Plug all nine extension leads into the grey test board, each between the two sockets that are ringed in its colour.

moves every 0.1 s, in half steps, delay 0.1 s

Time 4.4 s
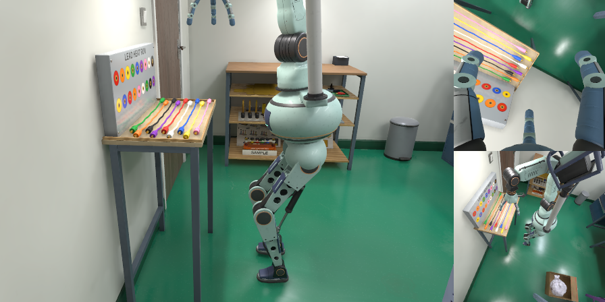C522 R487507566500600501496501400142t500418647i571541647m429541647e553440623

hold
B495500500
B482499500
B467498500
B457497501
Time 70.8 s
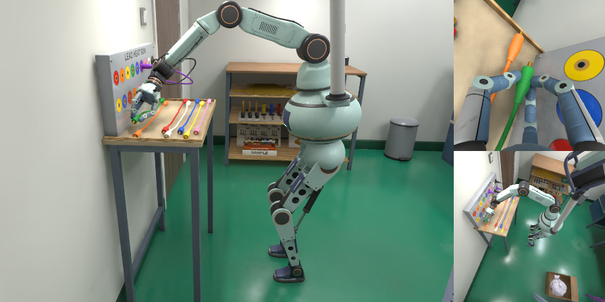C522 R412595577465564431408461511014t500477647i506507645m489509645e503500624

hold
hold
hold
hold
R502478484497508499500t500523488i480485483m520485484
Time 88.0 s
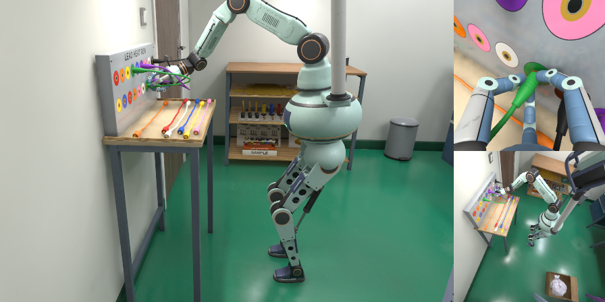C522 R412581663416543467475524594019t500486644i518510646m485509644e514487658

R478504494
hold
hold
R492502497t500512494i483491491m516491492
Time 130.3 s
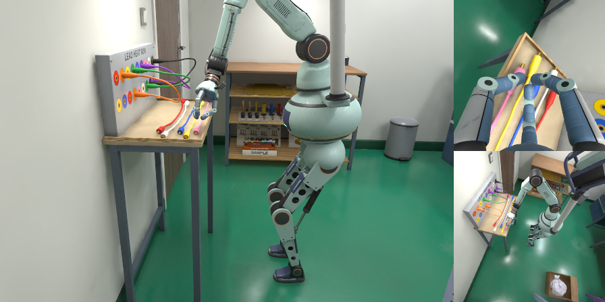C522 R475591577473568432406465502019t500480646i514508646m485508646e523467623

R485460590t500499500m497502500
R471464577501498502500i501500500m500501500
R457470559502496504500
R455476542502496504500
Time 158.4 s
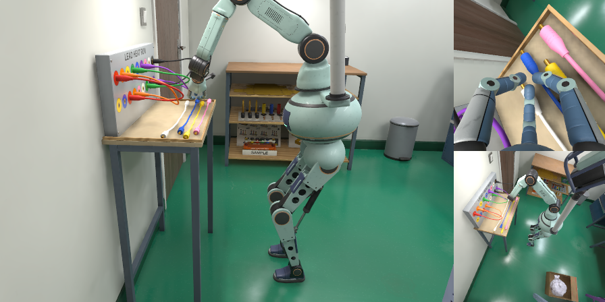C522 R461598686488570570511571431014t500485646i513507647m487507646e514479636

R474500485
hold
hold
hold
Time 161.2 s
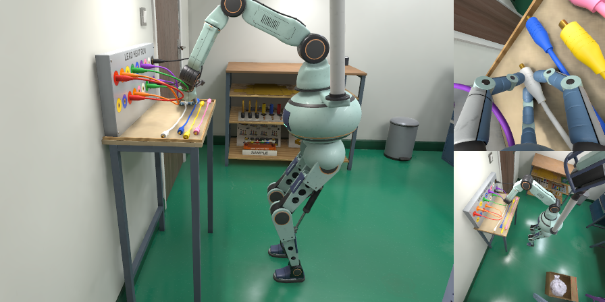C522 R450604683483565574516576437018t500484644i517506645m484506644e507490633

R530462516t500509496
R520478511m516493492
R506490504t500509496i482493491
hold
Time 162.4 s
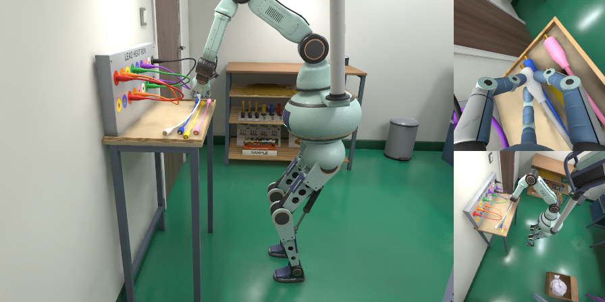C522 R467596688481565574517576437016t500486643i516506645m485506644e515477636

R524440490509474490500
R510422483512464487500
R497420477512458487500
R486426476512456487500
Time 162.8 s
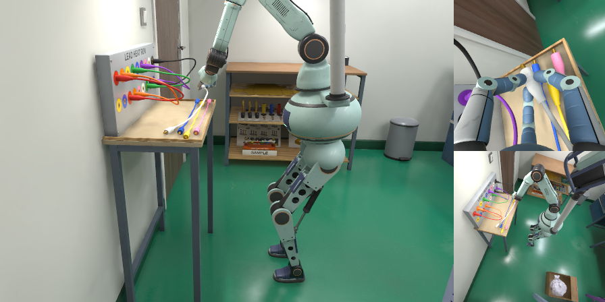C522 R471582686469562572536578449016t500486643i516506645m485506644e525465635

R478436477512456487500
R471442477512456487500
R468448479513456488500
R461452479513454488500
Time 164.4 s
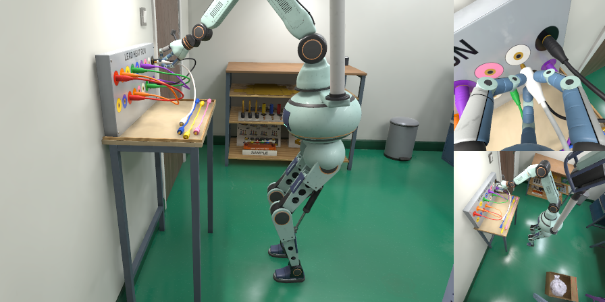C522 R422554678421555528560560553016t500486643i516506645m485506644e533459642

hold
R500500500
R496500502
R486500502
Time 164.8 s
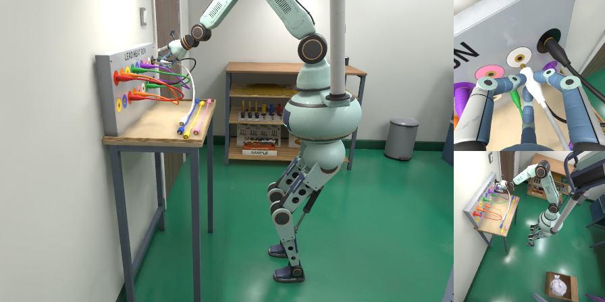C522 R422554678421555528560560553016t500486643i516506645m485506644e532460642

R477500503501500497500
R479500502
R486500502
R492502501
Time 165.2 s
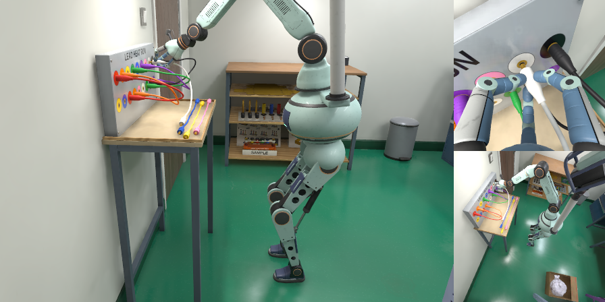C522 R418554678422556528561559553016t500486643i516506645m485506644e530462642

R492504501
R489504500
R486502502
R484502502i471484479m531486478
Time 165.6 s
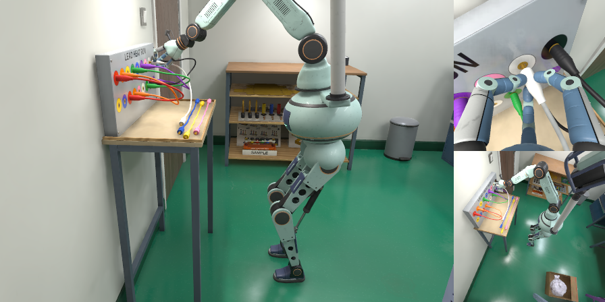C522 R417555678422556528561559553016t500487643i516508645m484507645e529463642

R481502501
R482502503
R482502503i471483479m530484479
hold
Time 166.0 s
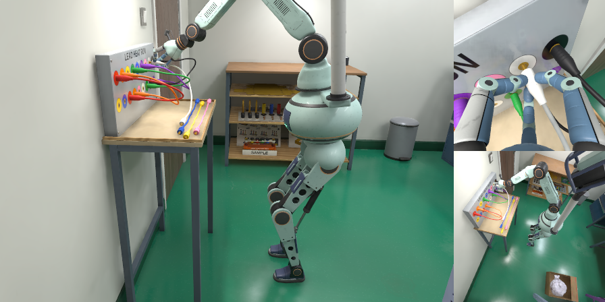C522 R416555678422556528561559553015t500489642i515509645m484508645e528463642

hold
hold
R499500503
R516500502
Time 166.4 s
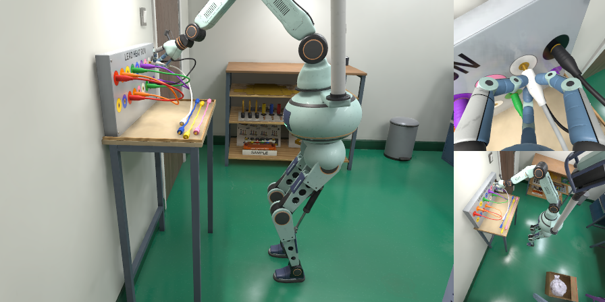C522 R416555678422556528561559553015t500489642i514511645m483507645e528463642

R522502502
R524502501
hold
R504500500
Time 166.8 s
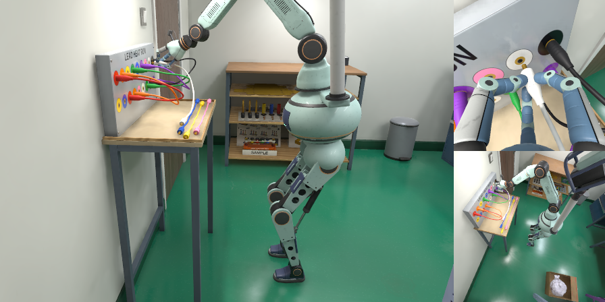C522 R420555678422555528561559553015t500489642i514509645m483505645e531461642

Ri471485479m531488479
hold
R498498501500498500500
R491492499498492496500
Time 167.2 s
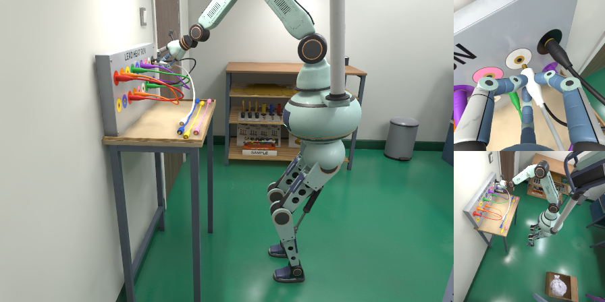C522 R421555678422555528561559553015t500489642i514509645m483505645e531461642

R485488500500488494500
R487492501501492493500
R490498502
R492504501
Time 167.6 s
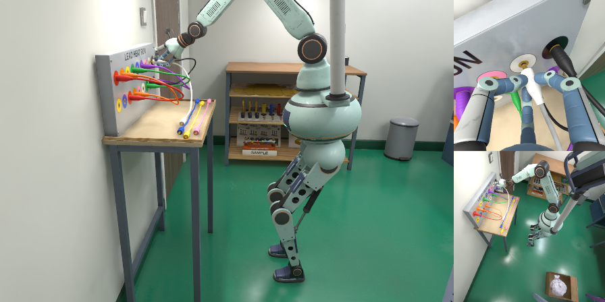C522 R418554678422558523560557557015t500489642i514509645m483505645e531461643

R489504500
R489502500
R487500501
R483500500
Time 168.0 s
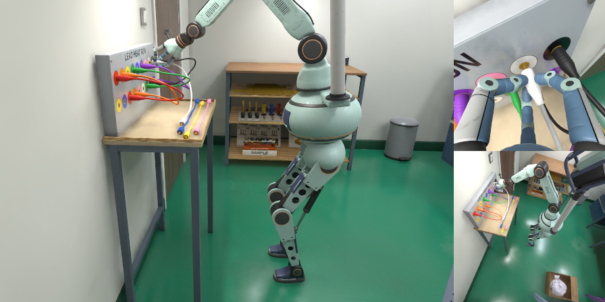C522 R417554679422559523560556557014t500489642i513510645m483505645e530462643

R481500501
Ri473481480m533488479
Rt500513492m532487478
hold
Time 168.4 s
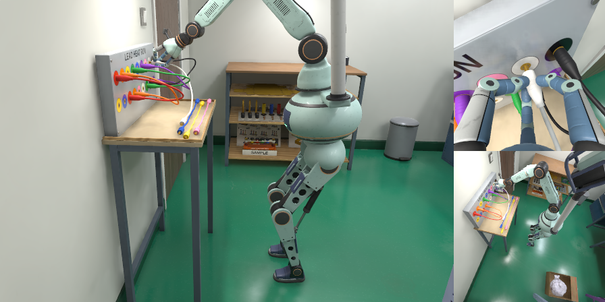C522 R416554678423559523560556557014t500492641i512513644m482505645e529463643

hold
R478502505t500512493i475478480m533489479
R480502504
R480500504
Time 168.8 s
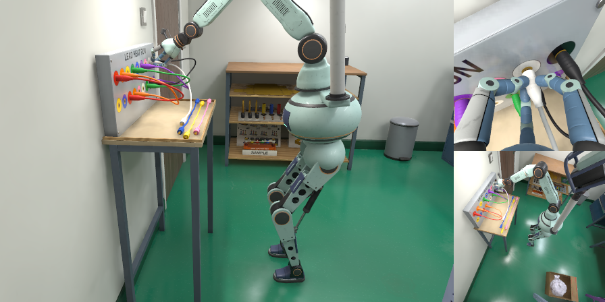C522 R414554678422559523560556557013t500491641i511513645m482502645e528463643

R476502505
R474504506
R473504507
hold
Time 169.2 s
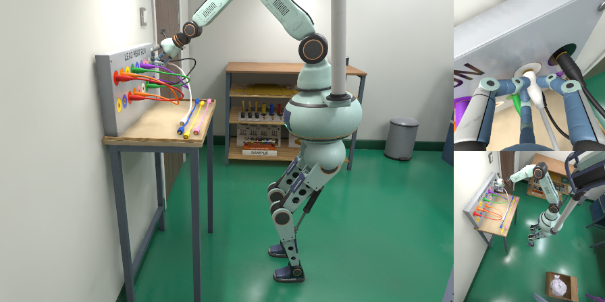C522 R413554678423559523560556557013t500493640i510515645m482502644e527464644

hold
hold
hold
R492502501t500505498i486488492m517495492
R502498499500500500500t500499500i499500500m501500500
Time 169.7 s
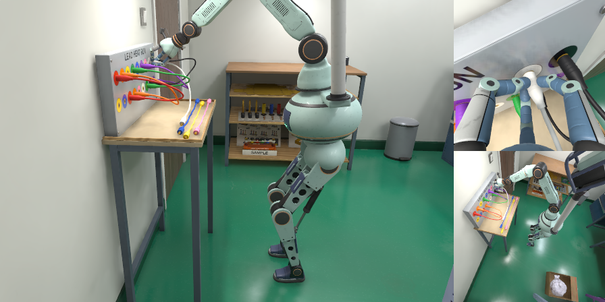C522 R412554679422559523560556557012t500494639i510516645m483501644e527465644

R504498500t500498500i502501500m498501500
R506496498t500496500i503502500m497503500
R509492494t500491502i507501500m496506500
R511488489t500488504i509500500m495508501
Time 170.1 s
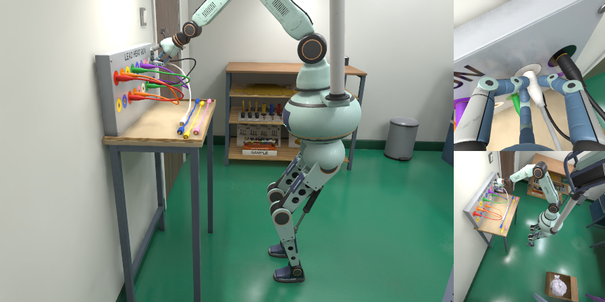C522 R413553678422559523560556557018t500491640i513517646m480502645e528463643

R518480480t500488506i508497501m498508502
R529474471502498499500t500491505i505497501m499506502
R547472457506490500500t500494503i503497501
R564472446512482502500t500496501m500502500
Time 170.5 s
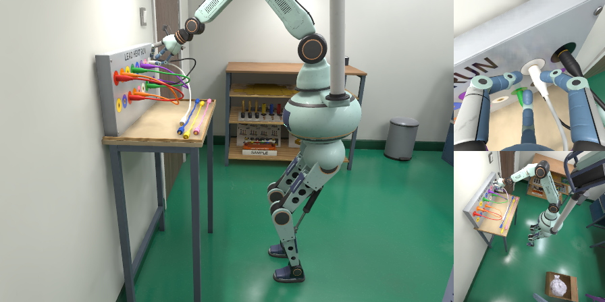C522 R417549674422559523559556558034t500478645i521515646m477511646e533459641

R579480433517470506500
R588490423524460505500
R588500419528452504500
R588504419529448503500t500506500i495497500m505498500
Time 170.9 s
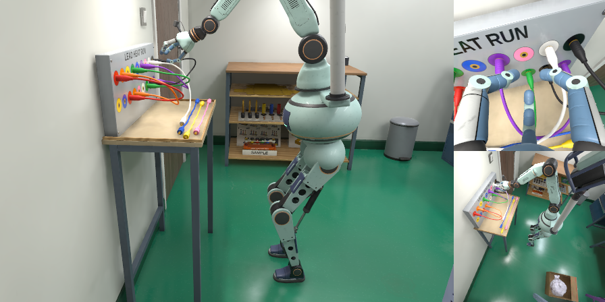C522 R433544660417554513543548576037t500474646i523514647m477513646e546450636

R583510419529444503500t500512500i489494500m510495500
R578514421530442501500i490494500m510495500
R570518424532440500500t500504499i494496498m505497498
R564522429530440501500t500512494i484491491m515491492
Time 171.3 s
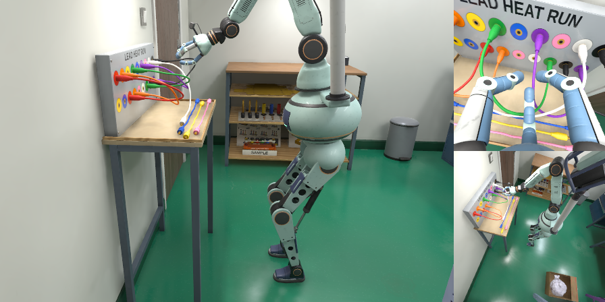C522 R451546642415551491507529595020t500483647i515509647m484509647e556445634

R553530435530440499500t500504499i495497498m505497498
R546536438530438501500t500512495i486492492m514492493
R535542443529440503500t500515491i481489486m519489486
R526548448529442503500t500500501i499499500m501500500
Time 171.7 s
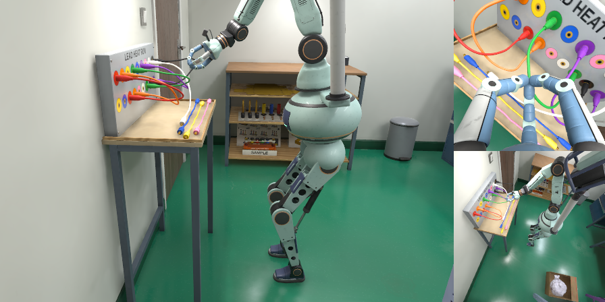C522 R464552626424556467464506593000t500491644i506504643m493504643e558444634

R519554451529440503500t500494503i507504504m494504504
R511558457528440506500t500493503
R504562462526440507500t500496502
R499566466526440507500
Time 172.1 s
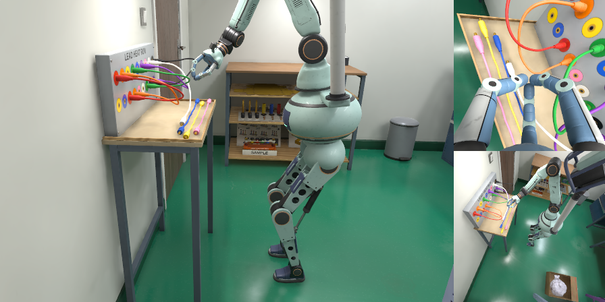C522 R469563615440563450428485568007t500488646i510505645m490505645e548448635

R490566476527442508500i501501501m499501501
R480570482528440510500
R471576488526440511500
R467582494523446510500t500494500i505503500m495503500
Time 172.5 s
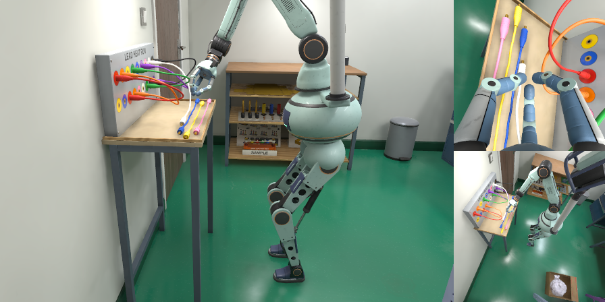C522 R467578609461571441408470525012t500486647i512507647m488507647e534458637

R468578500516464507500t500488500i510506500m490506500
R473570502508482503500
R484540504
R496512502501500502500
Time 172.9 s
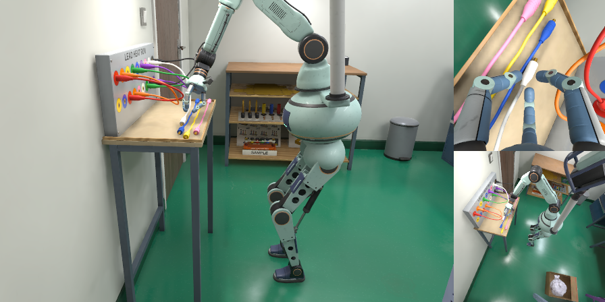C522 R461596608475577441407465493030t500477647i519511647m480511647e519472638

R500500500
hold
hold
hold
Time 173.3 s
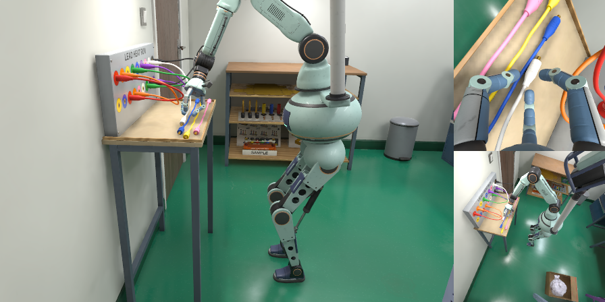C522 R460597609475577441407464493036t500474647i522513647m478513647e518473638

R484506483
R469514467498500501500
R472522468
R481524480498500501500
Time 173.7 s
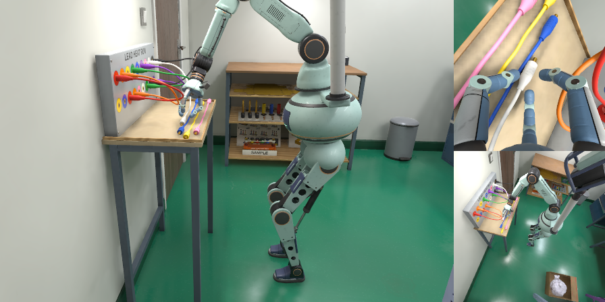C522 R457599605475576441407464493036t500474647i522513647m478513647e516475636

R491524489
R497522497500500500500
R500514500
hold
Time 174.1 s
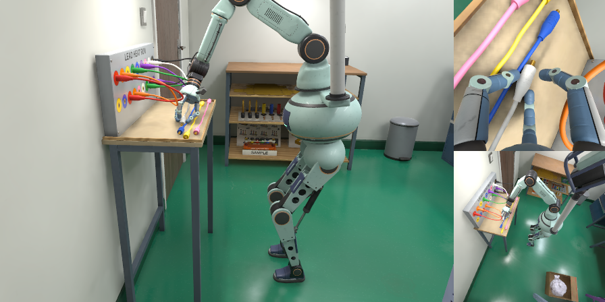C522 R455604602475576440407464493035t500476646i522513647m478513647e513480635

hold
Rt500497502
R498506501t500508501i491495500m509495500
R496508502t500502500i495497498m505497498
R496510502t500502501i496498500m504498500
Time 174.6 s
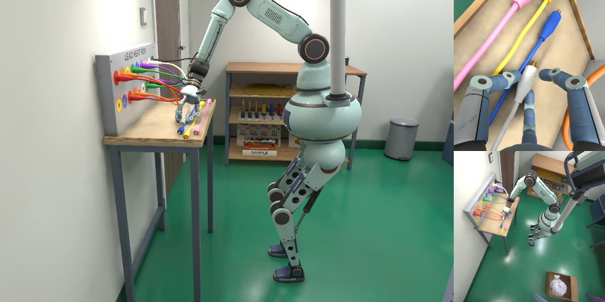C522 R455604602475576440407464493032t500478646i521512647m479512647e513480635

R496510500i496497500m500499500
Rt500505499i493496498m508495497
Rt500510496i486492493m515491492
Rt500514493i481488488m521488488
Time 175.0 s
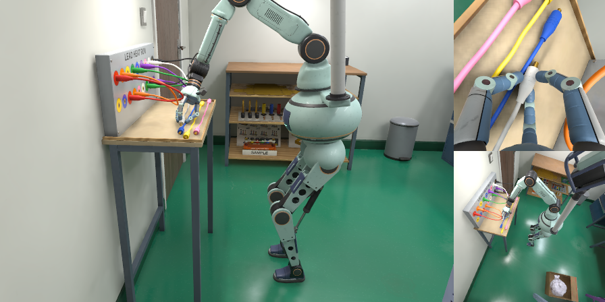C522 R455604602475576440407464493024t500481646i517510647m482511647e512481635

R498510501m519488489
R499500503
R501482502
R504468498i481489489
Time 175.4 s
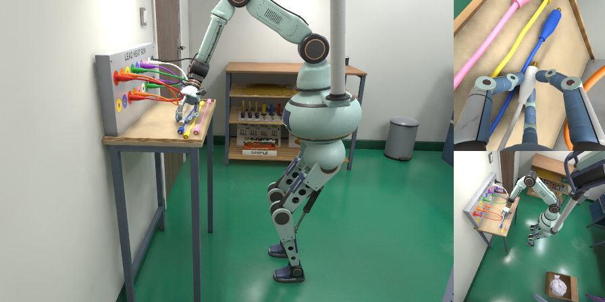C522 R455604602475576440407464493020t500483645i517509646m485511646e513481635

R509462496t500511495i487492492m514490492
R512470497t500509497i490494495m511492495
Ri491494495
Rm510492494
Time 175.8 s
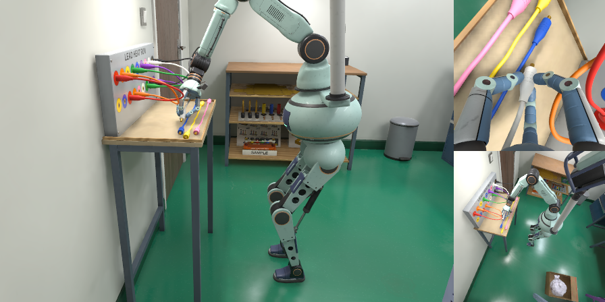C522 R456597602474576440407463493017t500482646i512508645m487510645e517475634

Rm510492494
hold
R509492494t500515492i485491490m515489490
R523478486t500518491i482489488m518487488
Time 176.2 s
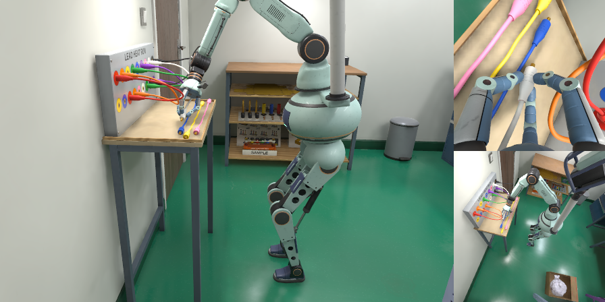C522 R456597602475576440407464493018t500481646i513508645m487510645e517474634

R533462491494504507500i481489488
R537446506483514518500m518486488
R532442521476520525500t500519490i480488486m520486486
R524444527473524530500t500517491i482489488m518486488
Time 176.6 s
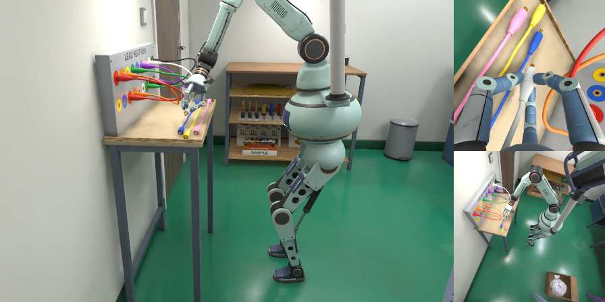C522 R462589600467571438409458500016t500482646i512508645m487510645e523467634

R514454524477528533500t500520489i479487485m521485485
R504468520481532534500t500522487i476485482m523483482
R495478515484534535500t500525485i474484479m526482479
R487486512488536535500t500524486
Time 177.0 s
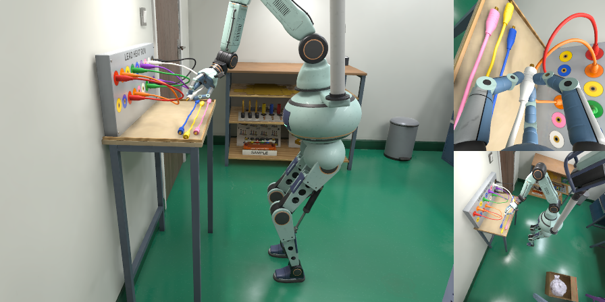C522 R465578605439549437425440526016t500482646i512508645m488510645e527464639

R484492509492538533500m525481480
R484498509496538532500
R489504509498540531500
R493508509501542528500
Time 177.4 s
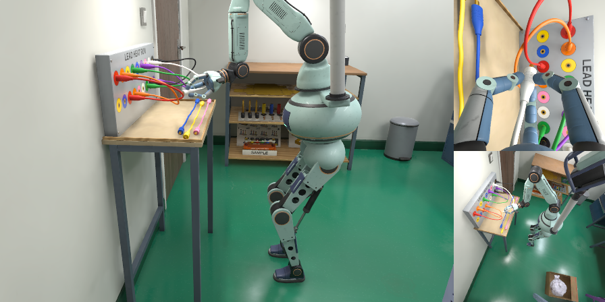C522 R461576608415527455452426547016t500483645i512508645m488511644e519471635

R499512509506546526500
R506516510508546520500
R517520515509546516500
R523524519510548513500
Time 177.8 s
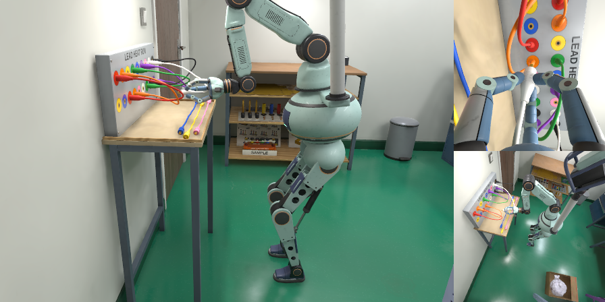C522 R461578612402511486483418554016t500483645i512508645m488511644e510484620

R534530530512548508500
R546534544512548502500
R558536563509540494500
R565534579503528486500
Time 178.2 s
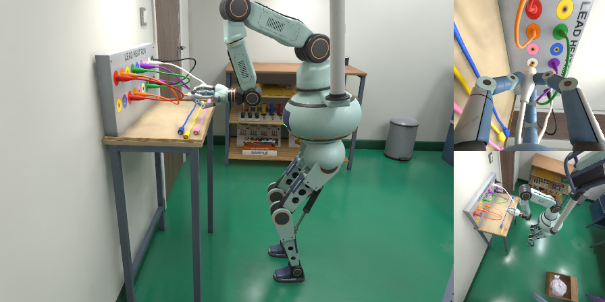C522 R468583620402505521506412548016t500483645i512508645m488511644e508496604

R553530582500518483500
R529524572500512485500
R496518558499508487500
R460512540499504492500
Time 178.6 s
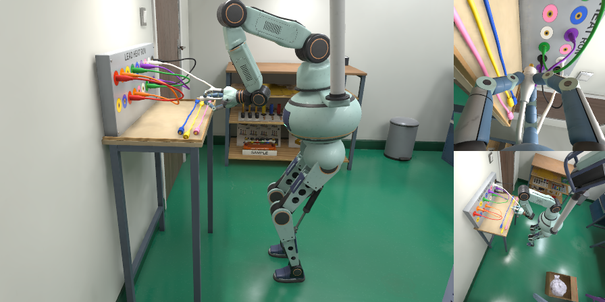C522 R479590637407515535502410544016t500483645i512508645m489511644e504500610

R428506525498502496500
R399498513499502498500
R386490506
R380480501
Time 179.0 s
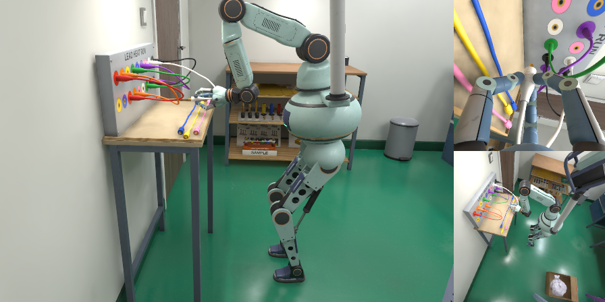C522 R465591644409518536500410545016t500483645i512508645m489511644e505494620

R384474502497500499500
R395472502
R405472500
R416474500
